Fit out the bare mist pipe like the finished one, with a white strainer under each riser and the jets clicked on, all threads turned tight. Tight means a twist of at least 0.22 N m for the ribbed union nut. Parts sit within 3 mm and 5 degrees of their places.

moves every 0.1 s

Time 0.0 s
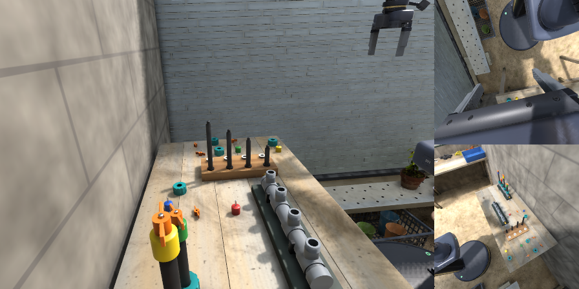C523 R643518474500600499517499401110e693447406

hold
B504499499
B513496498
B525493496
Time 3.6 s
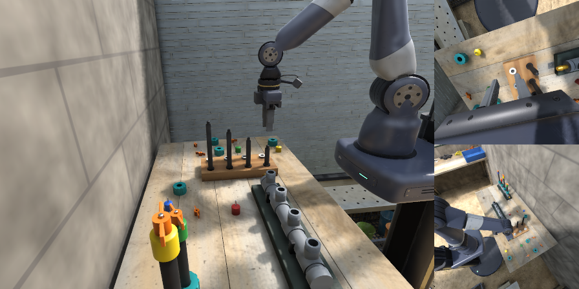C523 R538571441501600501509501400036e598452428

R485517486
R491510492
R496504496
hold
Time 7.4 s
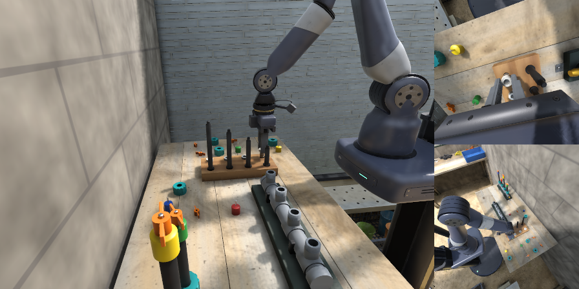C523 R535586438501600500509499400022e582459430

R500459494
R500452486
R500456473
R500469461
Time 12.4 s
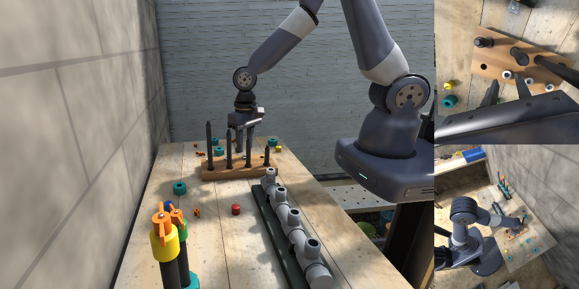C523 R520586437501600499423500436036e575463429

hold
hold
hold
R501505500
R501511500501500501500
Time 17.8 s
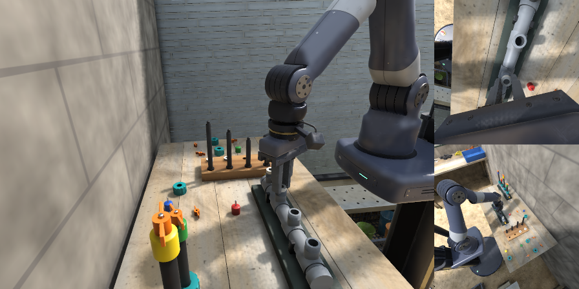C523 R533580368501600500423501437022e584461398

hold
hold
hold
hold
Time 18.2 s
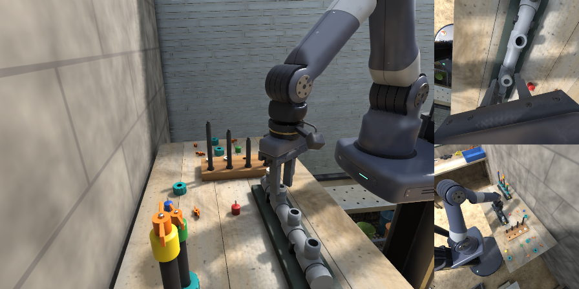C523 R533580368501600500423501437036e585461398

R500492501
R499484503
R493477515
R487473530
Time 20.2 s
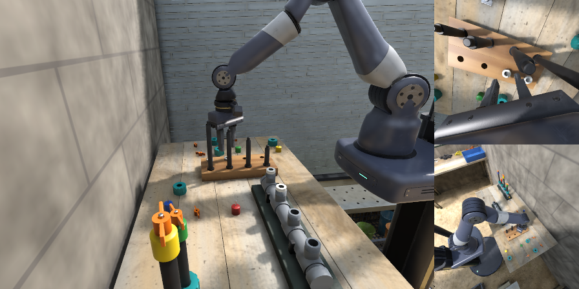C523 R505585435501600500423501437036e567468429

R501507500
hold
hold
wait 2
R501505500
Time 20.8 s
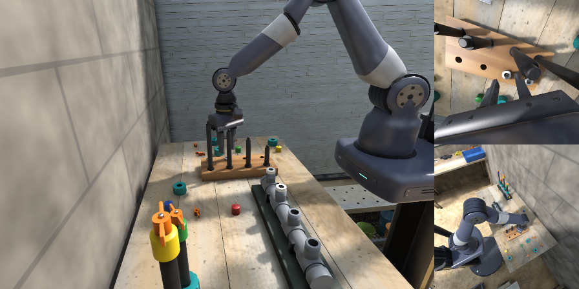C523 R505586435501600500423500437036e566469429

R501511500500500501500
R501516500
R501516500
R501512500
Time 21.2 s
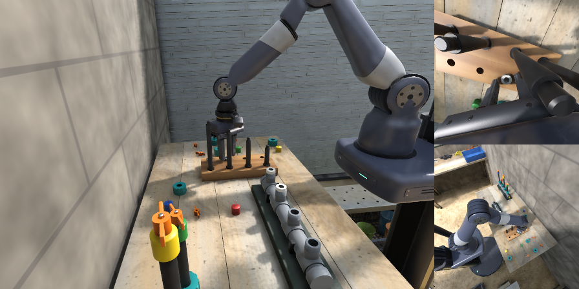C523 R505593435500600500423500437036e564472429

R501507500
R501503500
hold
hold
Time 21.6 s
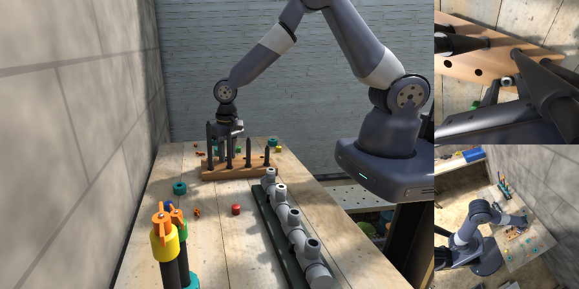C523 R505594435500600500423500437036e562473429

R500499501500499500481
hold
R501499500500500500500
R501499500
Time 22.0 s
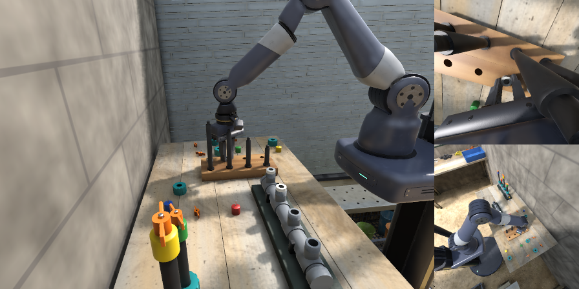C523 R505594435500600500423500436022e562473429

hold
hold
R501492500500500500494
R501483500
R501473500
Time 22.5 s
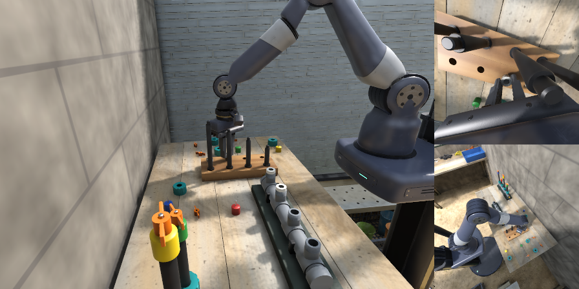C523 R505589435500600500423500436022e564471429

R501466500
R500455500
R501445499
R504440494
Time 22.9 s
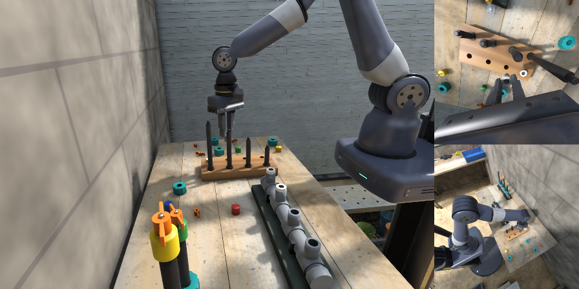C523 R505569435500600500423500436022e574463428

R507443486
R512455471
R517471458
R521490448
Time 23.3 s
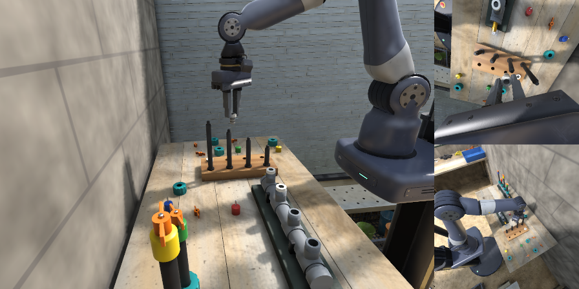C523 R510552420500600500423500436022e585456423

R523505444
R522514443
R522516444
R523517443
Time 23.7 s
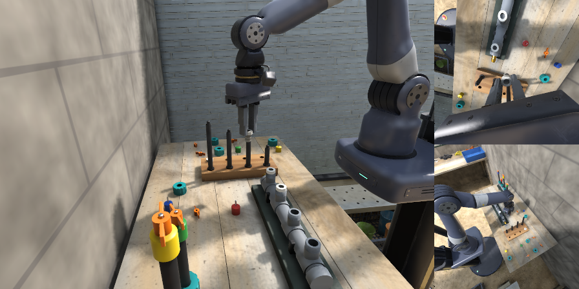C523 R518558395500600501423501436022e589455414

R523516444
R523517443
R523517443
R522516443
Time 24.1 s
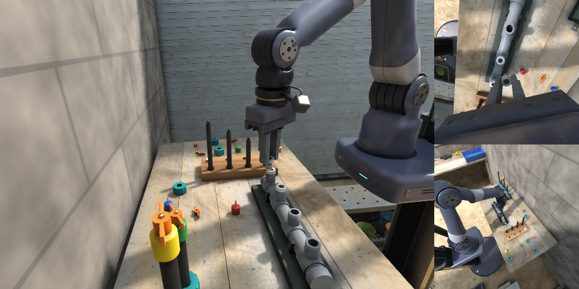C523 R527565370500600501423501436022e589457404

R521515447
R519514453
R515511463
R510507475
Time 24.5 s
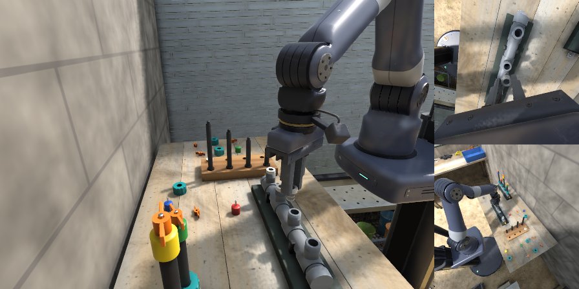C523 R534571350500600501423501436022e588461393

R506504485
R503501494
hold
hold
hold
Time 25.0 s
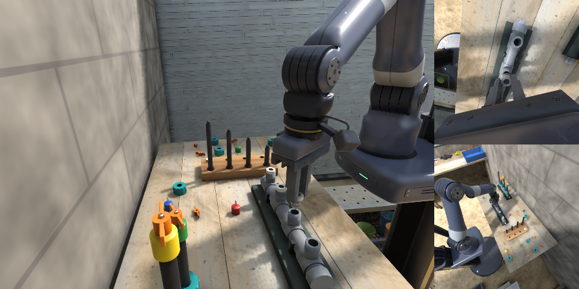C523 R535572347500600500423500436022e588462391

hold
R500506502
R500512502
R500516501
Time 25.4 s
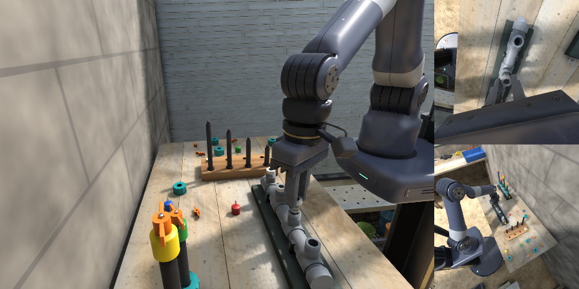C523 R535575348500600500423501436022e587463390

R501516501
R501512501
R501507501
R500503501
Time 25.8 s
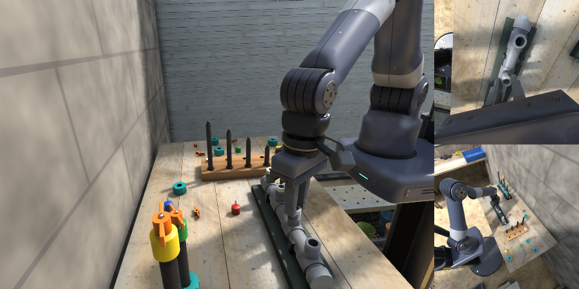C523 R535580348500600500423500436022e584464388

hold
hold
hold
R501499501500500500514
hold
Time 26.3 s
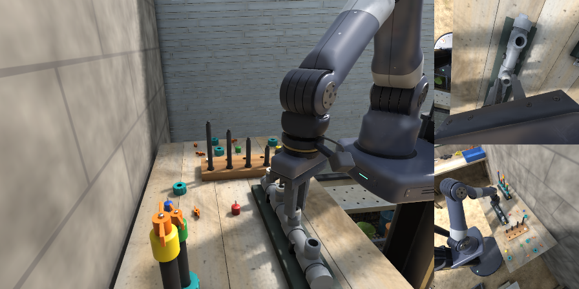C523 R535580348500600500423501436027e584465388

hold
hold
R500496501
R500489502
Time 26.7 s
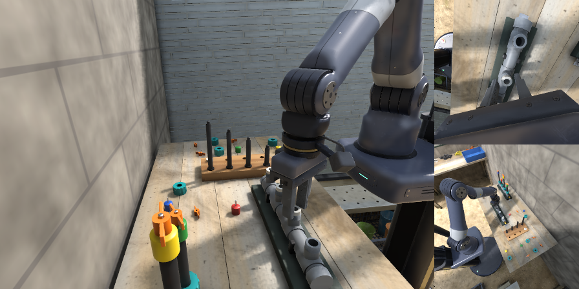C523 R535580348500600500423501436036e584465388

R494480507
R482474517
R470474527500499500500
R461478535
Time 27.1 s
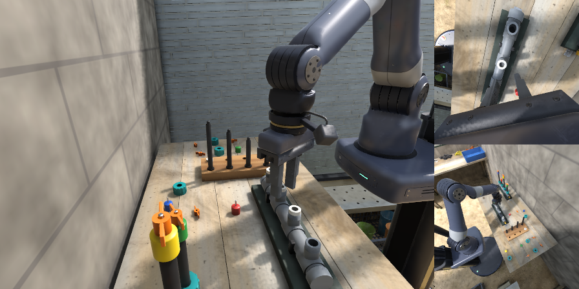C523 R528570354500600500423501436036e585462394

R456480538500499500500
R455481540500498500500
R458481542
R461481545500498501500
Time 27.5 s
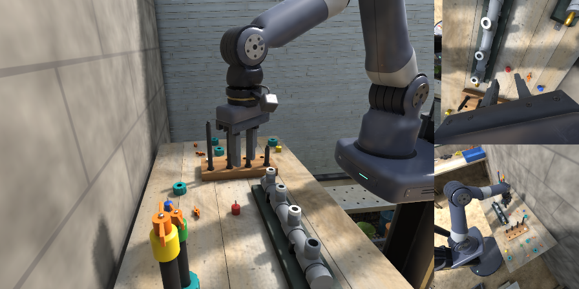C523 R509562372501600500425501434036e578463402

R465481548500498501500
R470480551500498500500
R475480554500498500500
R480481556501498501500
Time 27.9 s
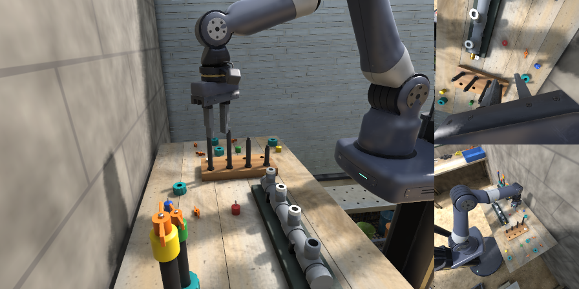C523 R497554394501600499427500432036e574464411

R485482558501498501500
R488483559500497500500
R490492558
R491506556501498500500
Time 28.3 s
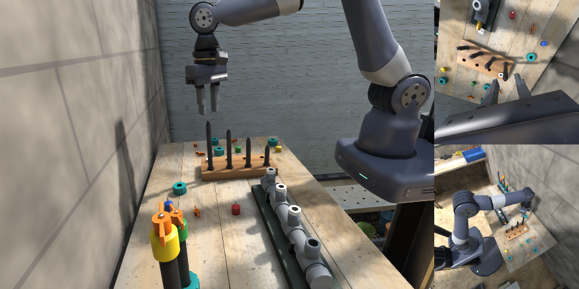C523 R491548419501600499429500429036e573464421

R493525546501498500500
R495543532
R498553517500499500500
R500556507500498501500
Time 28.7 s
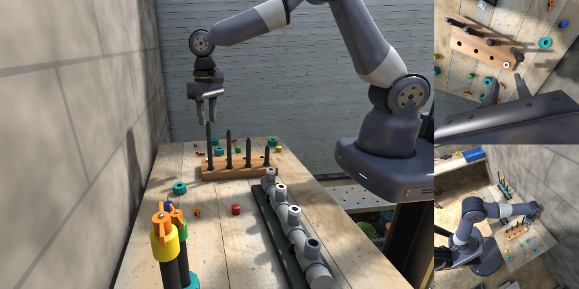C523 R490564434501600499431500428036e566469427

R501551502
R501543500501499500500
R501531500
R501520499
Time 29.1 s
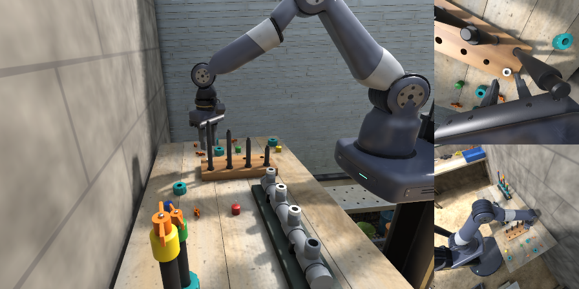C523 R490583434501600500432501426036e559476428

R501510500
R501503500
hold
R501499500
hold
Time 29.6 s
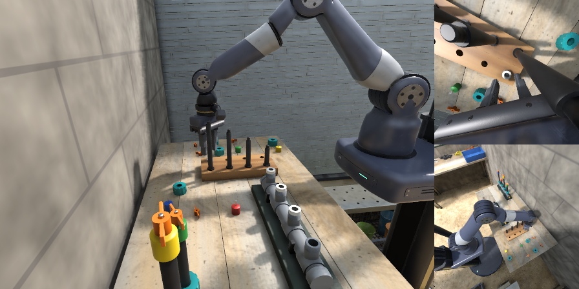C523 R490586434501600500432501426036e558477428

R501502500
R501508500
R501513500
R501515500
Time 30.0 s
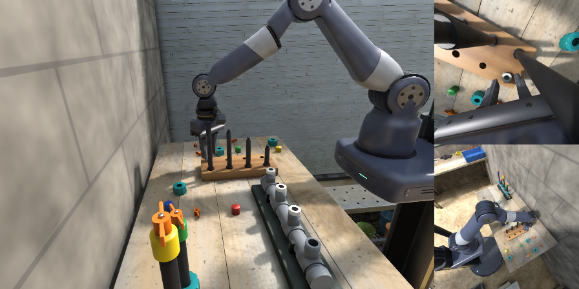C523 R490590434501600500432501426036e557479428

R501514500
R501510500
R501505500
hold
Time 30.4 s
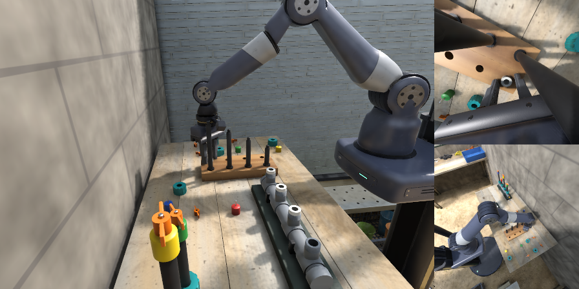C523 R490594434501600500432501426036e555481428

hold
R501499501499500501481
hold
R501499501500500500500
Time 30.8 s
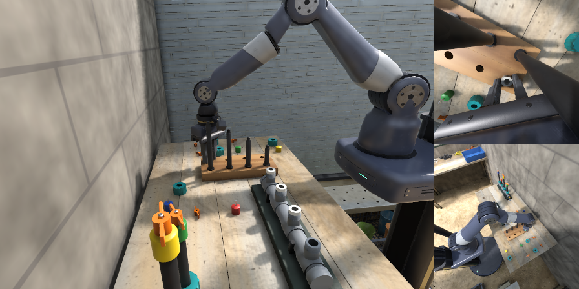C523 R490594434500600499432500426023e555481428

hold
hold
R501499500
R501499500500500500494
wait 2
R501492500
R501485500
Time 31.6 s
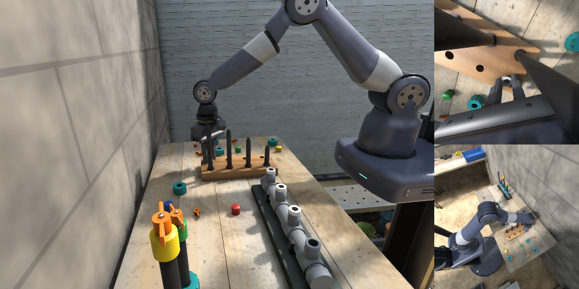C523 R490593434501600500432500426022e555480428

R501476500
R501470501
R500464501
R500459500
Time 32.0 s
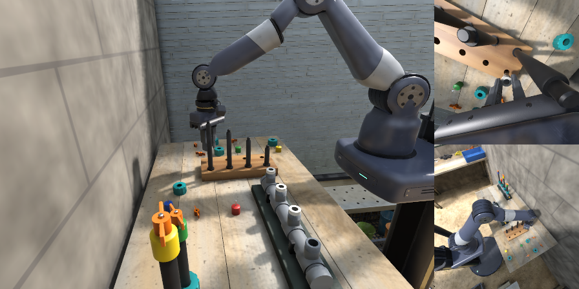C523 R490581434500600500432500426022e560475428

R501451500
R502445499
R504441495
R507443487
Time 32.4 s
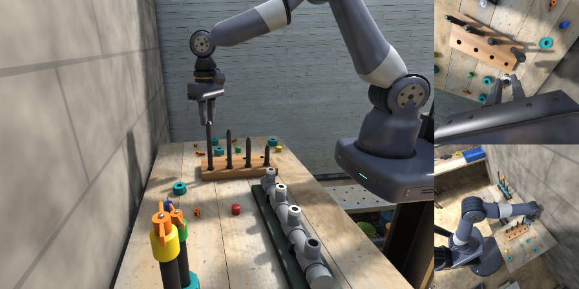C523 R490558433500600500432500426022e569467427

R514455473500497500500
R520471460500494500500
R525490452500492500500
R527505448500491500500
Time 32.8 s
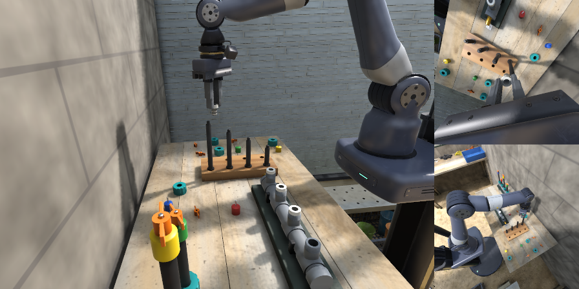C523 R497545417500600500438500421022e578460420

R528513445499490499500
R527515447499489499500
R527516447499488500500
R527517447500487500500
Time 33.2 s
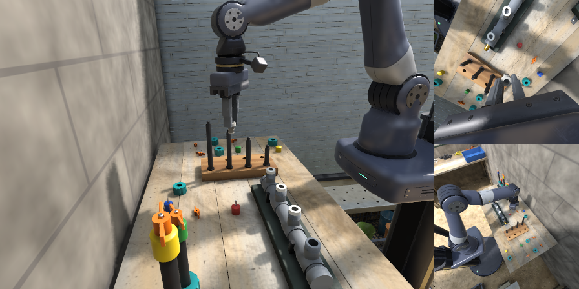C523 R508551393500600500452500412022e583458412

R527517447500487500500
R526516448499487500500
R527516447499487500500
R527517447499488500500
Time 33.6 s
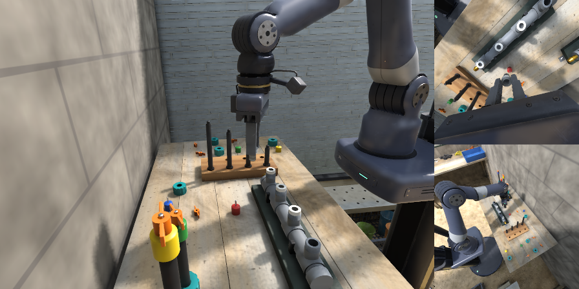C523 R518559369500600500470501405022e585459402

R526516447499488500500
R526516448499489500500
R526515448500490500500
R526515450500491500500
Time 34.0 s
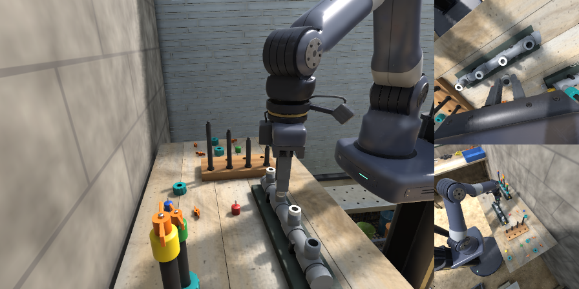C523 R529566345500600501487501401022e586463390

R522513457499493500500
R518511466499495500500
R512507477499497500500
R508504487499498499500
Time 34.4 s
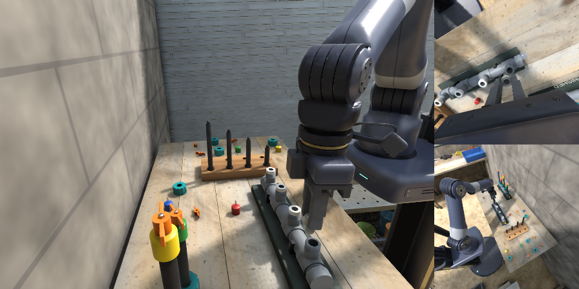C523 R536571329500600500495500400022e586467381

R503500495
hold
hold
hold
R501506501501500501500
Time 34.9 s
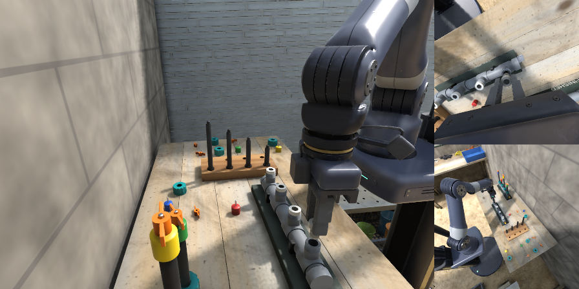C523 R537572328501600500495500400022e586468380

R501513501
R501517501
R500515502
R500512502
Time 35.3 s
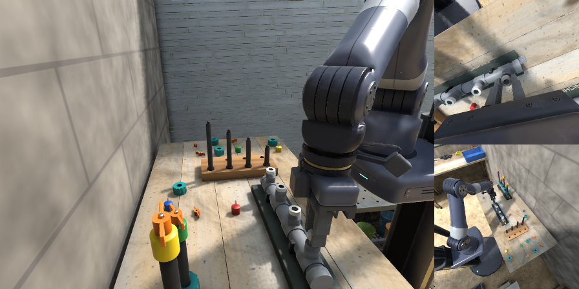C523 R537578328500600501495501400022e585470378

R500507501
hold
R501500501
hold
hold
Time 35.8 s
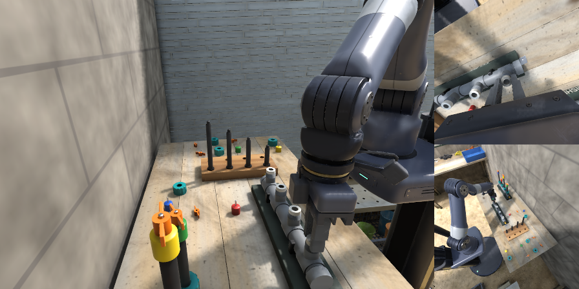C523 R537580328500600501495501400022e584471378

R500499501500500500514
hold
hold
hold
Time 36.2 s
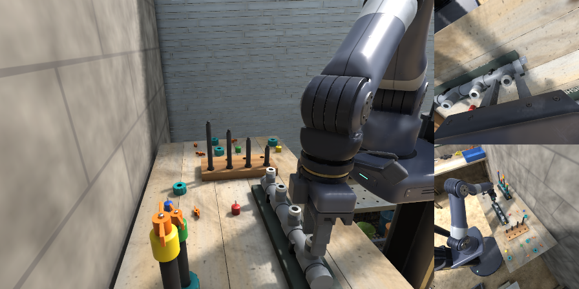C523 R537580328500600501495501400036e584471378

hold
hold
R501495501
R501488501
R499477507500498503494
